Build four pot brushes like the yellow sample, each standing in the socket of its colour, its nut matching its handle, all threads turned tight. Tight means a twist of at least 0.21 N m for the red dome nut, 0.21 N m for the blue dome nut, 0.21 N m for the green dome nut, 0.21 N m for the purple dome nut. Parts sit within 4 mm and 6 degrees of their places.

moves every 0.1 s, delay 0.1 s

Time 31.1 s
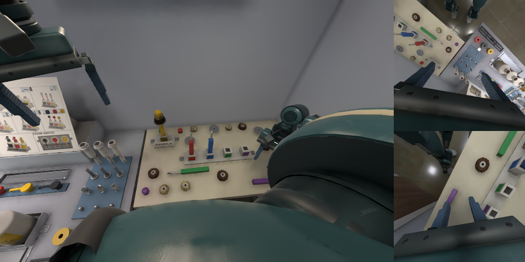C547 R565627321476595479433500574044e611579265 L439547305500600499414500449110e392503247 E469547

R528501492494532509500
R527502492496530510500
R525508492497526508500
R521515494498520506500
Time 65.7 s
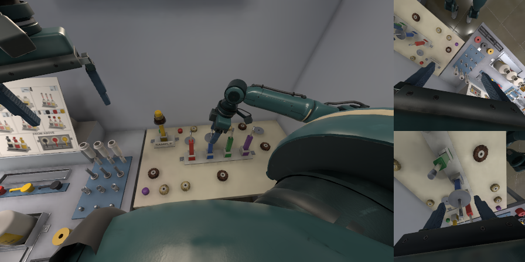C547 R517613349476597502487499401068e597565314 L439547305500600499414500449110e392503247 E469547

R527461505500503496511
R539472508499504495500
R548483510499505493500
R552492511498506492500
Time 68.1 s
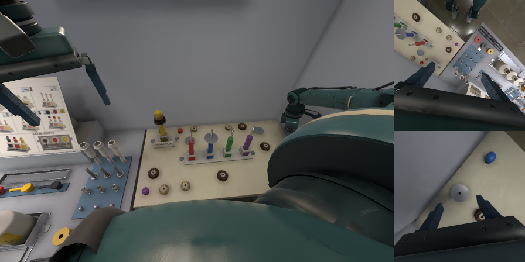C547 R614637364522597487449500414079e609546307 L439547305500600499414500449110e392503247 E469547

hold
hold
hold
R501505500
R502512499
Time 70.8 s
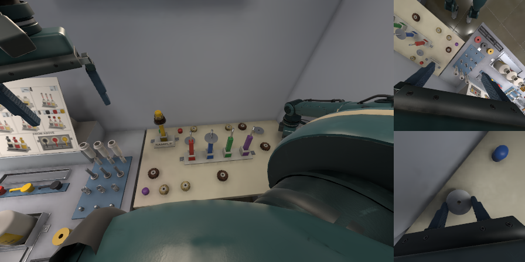C547 R616647363522597486448500414053e606555307 L439547305500600499414500449110e392503247 E469547

R484449503500511500500
R480448502500518500500
R476450500499524501500
R468458497499527501500
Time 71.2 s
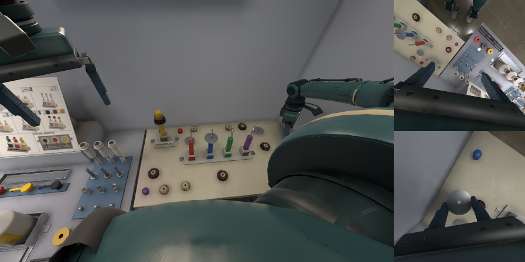C547 R609626364519597483432501426053e609542307 L439547305500600499414500449110e392503247 E469547

R460466494500528500500
R454472490500528500500
R452475489500529500500
R450477489499529501500
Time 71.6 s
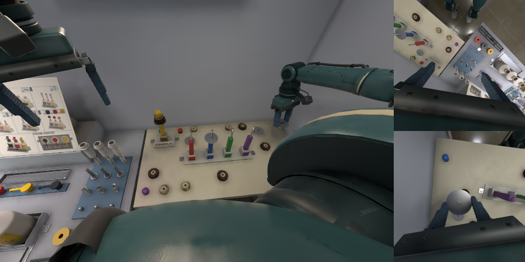C547 R591611362511597477408501460053e610538306 L439547305500600499414500449110e392503247 E469547

R449478489499529501500
R449478489500529501500
R449478489500529500500
R449477489500529500500
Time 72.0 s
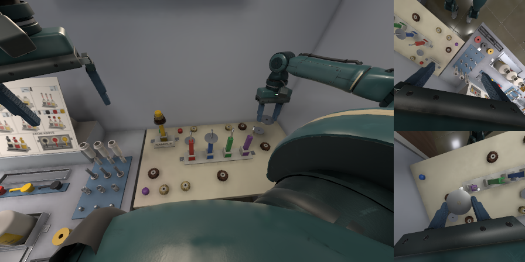C547 R569601357501597475400501502053e609540307 L439547305500600499414500449110e392503247 E469547

R450478489500529501500
R450479490500527501500
R453484490499522501500
R463499493499515500500
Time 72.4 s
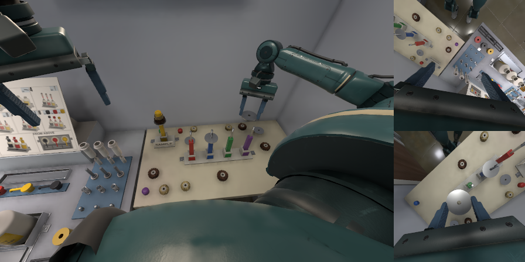C547 R548592353491597477408501540053e605548311 L439547305500600499414500449110e392503247 E469547

R474515495500509500500e491511507
R485524497500505500500e496508502
R494524499
R498518500
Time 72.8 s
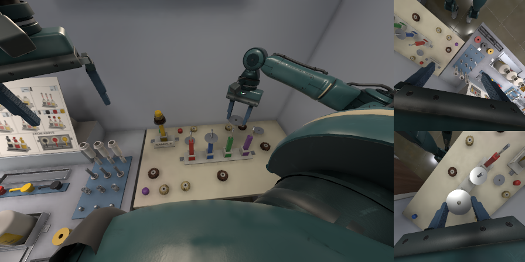C547 R538598351489597477414502551053e601554315 L439547305500600499414500449110e392503247 E469547

R500509500
hold
hold
R500500500
hold
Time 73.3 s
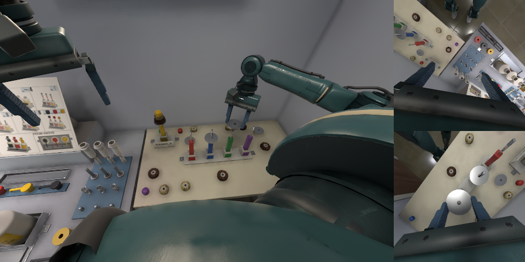C547 R538602351489597478414502551053e601555314 L439547305500600499414500449110e392503247 E469547

hold
R500501500
R500503500500500501500
R500506500
R501507500
R500507500
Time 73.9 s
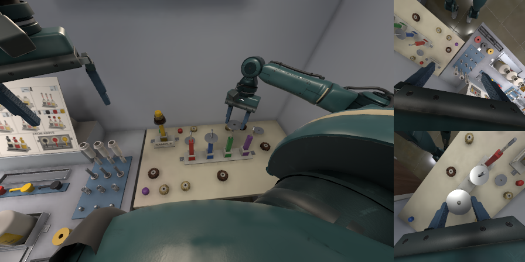C547 R538603351488597478414501551053e601556314 L439547305500600499414500449110e392503247 E469547

R500507500
hold
R500502500
hold
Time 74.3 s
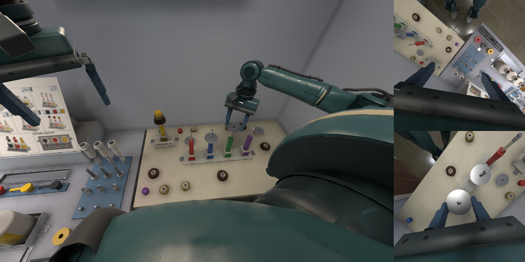C547 R538606351488597478414501551053e601556314 L439547305500600499414500449110e392503247 E469547

hold
R500505500
R500511500
R500519500
R500523500
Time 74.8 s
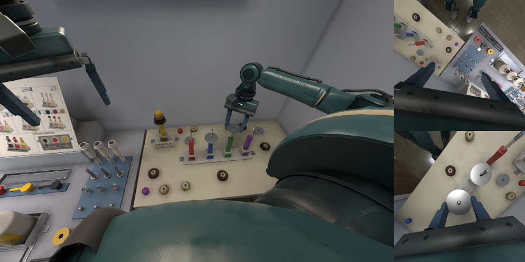C547 R538608351488597477414501551053e601557313 L439547305500600499414500449110e392503247 E469547

R500529499
R500523501
R500514500
R500507500500500500515
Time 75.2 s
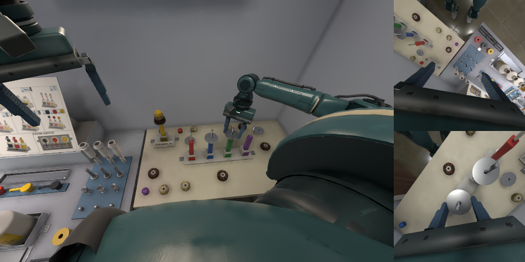C547 R539617352488597477414501551053e602559314 L441546305500600499414500449110e394503247 E469547

R500503500
hold
hold
R500500500
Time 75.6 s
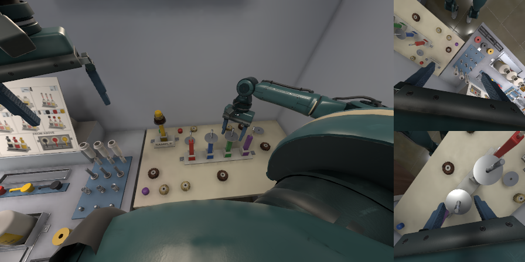C547 R538620351488597477414501551068e600561313 L439547305500600499414500449110e392503247 E469547

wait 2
R500495500
R500489500
R501475503501500500500
R503463506501501499500
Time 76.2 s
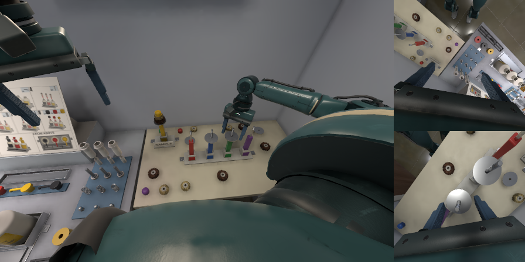C547 R538618351488597477414501551068e600560313 L439547305500600499414500449110e392503247 E469547

R507459513503502498500
R512467522504503497511
R518484533506505496500
R522501542508506495500
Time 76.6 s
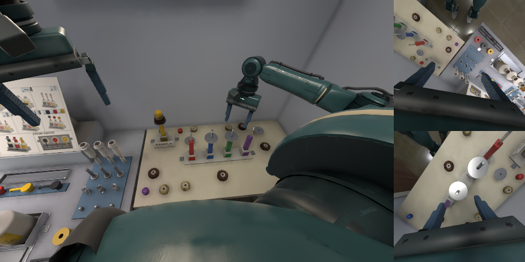C547 R541603357490598482415501553073e600556315 L439547305500600499414500449110e392503247 E469547

R526513545509507494500
R529517545509507493500
R533519542509507493500
R538521539510507492500
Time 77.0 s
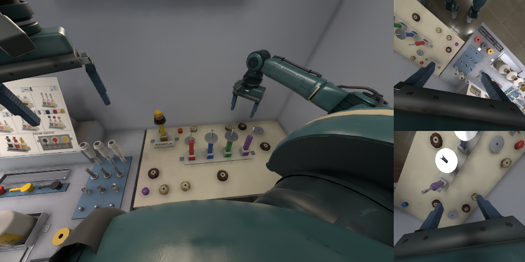C547 R552606374497600494421501561079e597558317 L439547305500600499414500449110e392503247 E469547

R543524530510507492500
R546525520509507492500
R548526509509507492500
R546528501508506492500
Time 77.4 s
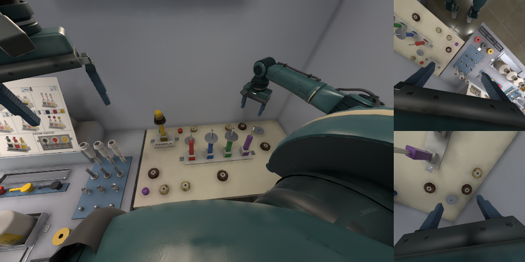C547 R569615387508600506428501570079e598558316 L439547305500600499414500449110e392503247 E469547

R536533499506505493500
R527539501505504495500
R516537503
R509528503501501499500
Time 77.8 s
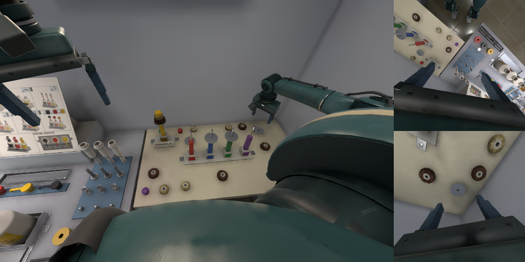C547 R585629388518597514434501575079e602558312 L439547305500600499414500449110e392503247 E469547

R504516502
R502508501
R500503500
R500501500
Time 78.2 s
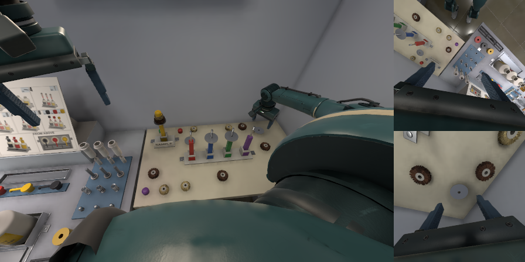C547 R588637388519597515435501576079e600562312 L439547305500600499414500449110e392503247 E469547

hold
hold
hold
R501506501
R502512502
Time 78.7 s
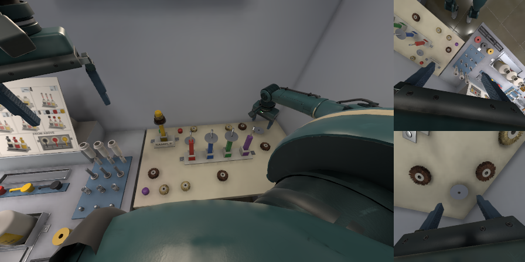C547 R588638388519597515435501576079e600562312 L439547305500600499414500449110e392503247 E469547

R503521503e493509502
R504526504e490512504
R505529504
R504526503
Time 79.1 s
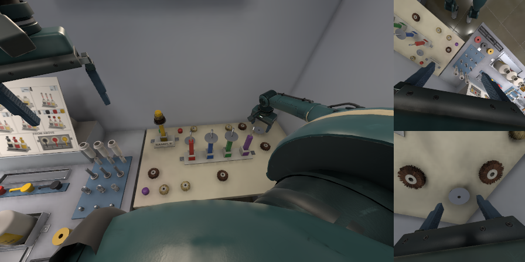C547 R590647390519597515435501576079e597566313 L439547305500600499414500449110e392503247 E469547

R503519503
R502512502
hold
R500502500
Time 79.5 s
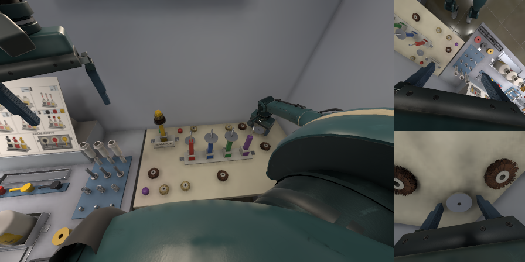C547 R591654391519597515434502576079e593571314 L439547305500600499414500449110e392503247 E469547

hold
R500500500500500500462
hold
hold
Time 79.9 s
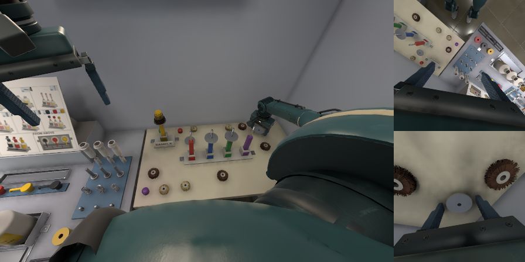C547 R591655391519597515434501575070e592571314 L439547305500600499414500449110e392503247 E469547

hold
hold
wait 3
R500495500
R500489500
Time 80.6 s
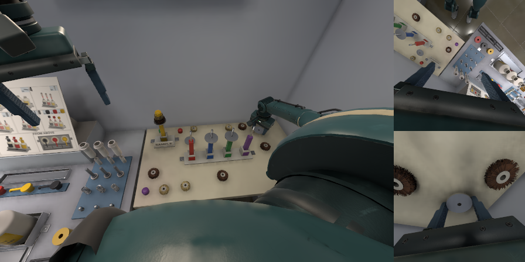C547 R591654391519597515434501576056e593571314 L439547305500600499414500449110e392503247 E469547

R499475499
R498463498500501500500
R497453495500504500500
R493450491500508500500
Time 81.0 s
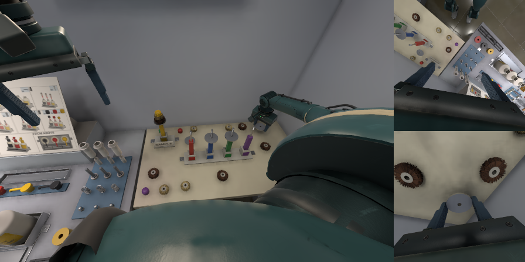C547 R591645390520597515435501576056e597566313 L439547305500600499414500449110e392503247 E469547

R488453483499510500500
R482458476499511500500
R478462472500512500500
R475464469500513501500
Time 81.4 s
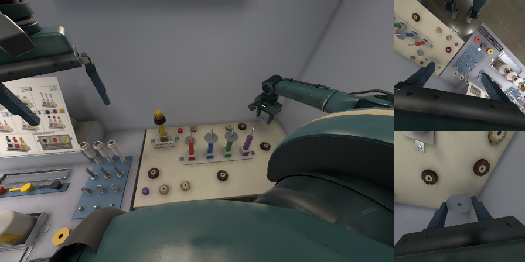C547 R586625384522597513445501584056e604554311 L439547305500600499414500449110e392503247 E469547

R475466468499513501500
R475465467499513500500
R475465468499512500500
R474465467499512500500
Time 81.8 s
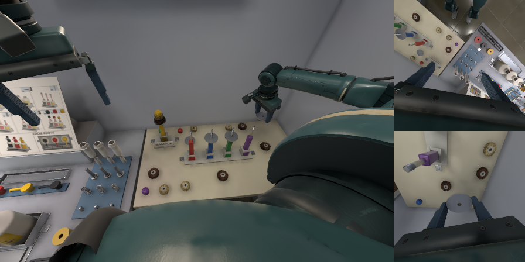C547 R575610371524597509462501592056e608544308 L439547305500600499414500449110e392503247 E469547

R474465468500512500500
R476470470500511500500
R481484476499507501500
R486501482499504501500
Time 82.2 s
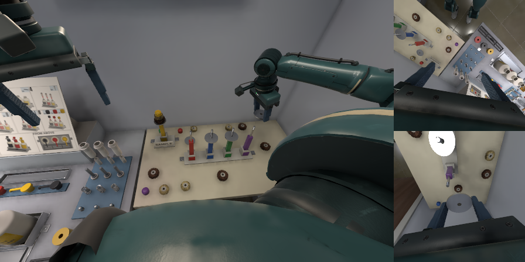C547 R564595358526597505478500597056e609540307 L439547305500600499414500449110e392503247 E469547

R491515490
R495521495
R498516498
R500509500
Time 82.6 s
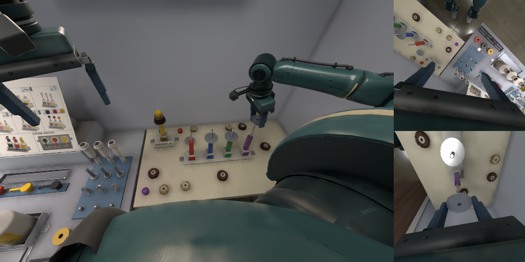C547 R560599353525597504481501598056e608542308 L439547305500600499414500449110e392503247 E469547

hold
hold
hold
R500501500
R500503499
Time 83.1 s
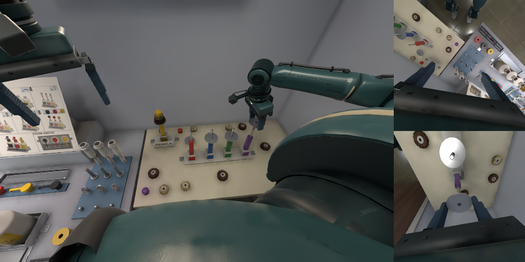C547 R560602353525597504481501598056e608543308 L439547305500600499414500449110e392503247 E469547

R500506499
R500507500
R500508500
R499507500
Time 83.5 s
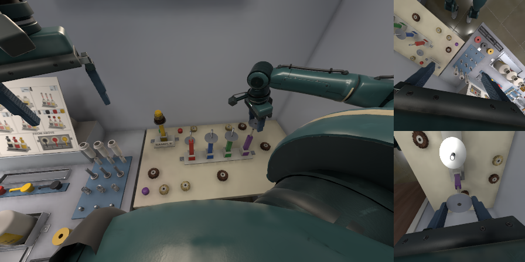C547 R560604353525597504481501598056e608543308 L439547305500600499414500449110e392503247 E469547

R499505500
hold
hold
hold
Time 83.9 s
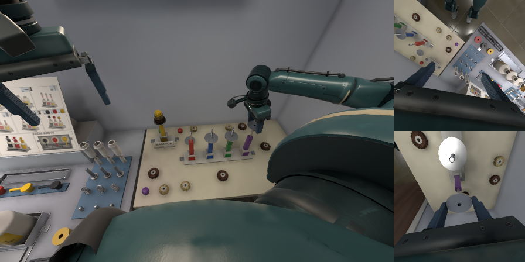C547 R560606353525597504481501598056e608544308 L439547305500600499414500449110e392503247 E469547

R501504500
R501511500
R500519500
R499523500
R500523500
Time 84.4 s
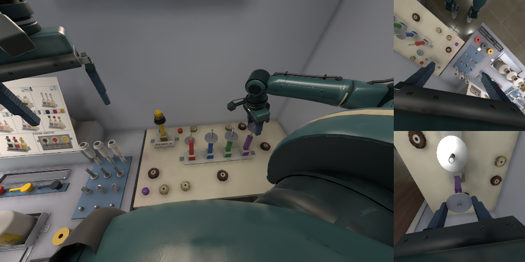C547 R560611353525597504481501598056e607546308 L439547305500600499414500449110e392503247 E469547

R500520500
R500514500
R499508500500500500512
R500503501
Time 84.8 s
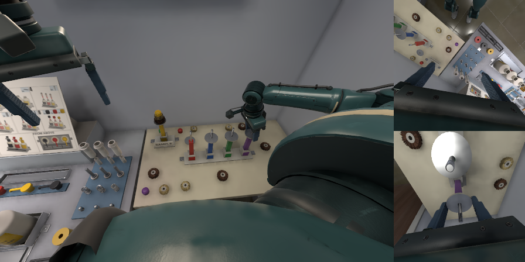C547 R560619352525597504481501598056e607550309 L439547305500600499414500449110e392503247 E469547

R500501500
hold
hold
hold
R500496500
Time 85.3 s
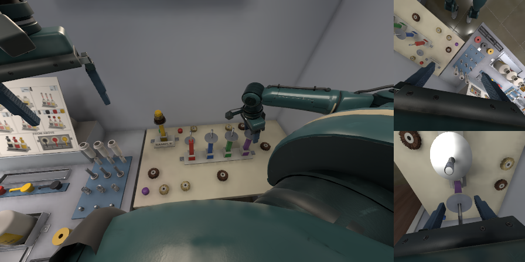C547 R560620353525597504481501598068e606550309 L439547305500600499414500449110e392503247 E469547

R500489500
R500476501500499500500
R501465503500496500500
R502461507500490500500
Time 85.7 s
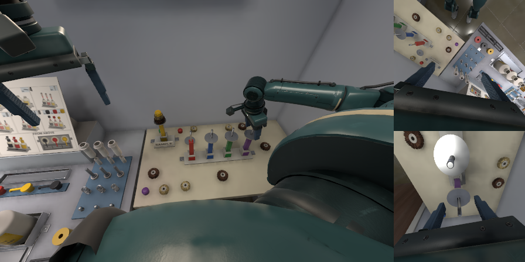C547 R560613353525597504480501598068e607548309 L439547305500600499414500449110e392503247 E469547

R502465512500484500500
R503484521500481500500
R505506528500479500506
R506522535500475500500
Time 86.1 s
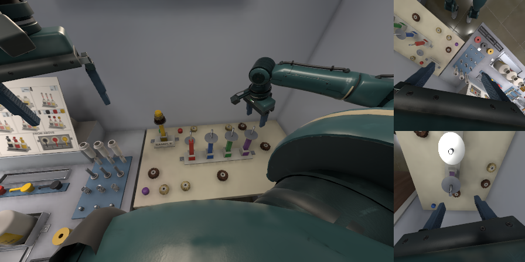C547 R561602360523597510457501590068e608543308 L439547305500600499414500449110e392503247 E469547

R507527540500471500500
R507529542500469500500e491519507
R507529542501468500500e490519507
R507530541501469500500e488520508
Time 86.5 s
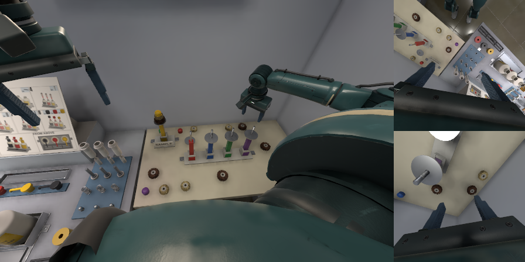C547 R564614376516597517424502565073e605550310 L439547305500600499414500449110e392503247 E469547

R507531540501470500500
R505534534501474500500
R504537525501480500500
R502533516501489500500
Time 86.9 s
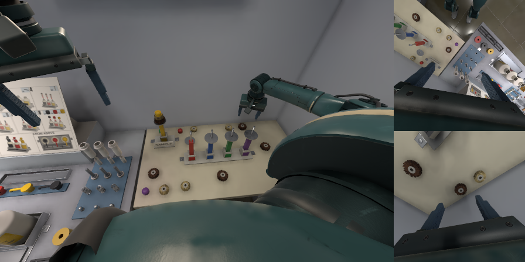C547 R567628391508597522404501529074e599560314 L439547305500600499414500449110e392503247 E469547

R502527510
R501516505
R500508502
R500503501
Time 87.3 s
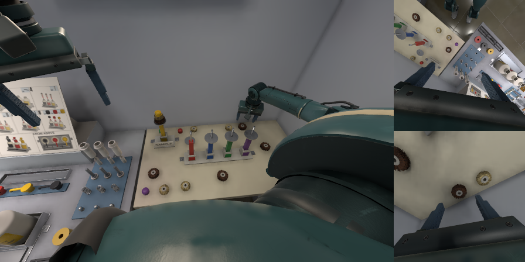C547 R568637395506597523403501523074e594566316 L439547305500600499414500449110e392503247 E469547

hold
hold
hold
R500505501
R501512503
